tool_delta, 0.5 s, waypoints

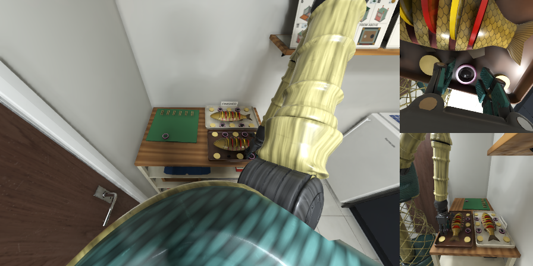R 330 764 446, 0 100 1, 100 0 -1, 56. Base. Head -40 51. Camera 790, 0 77 64, 100 0 0

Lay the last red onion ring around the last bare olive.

R500500475500500500499 B500500500
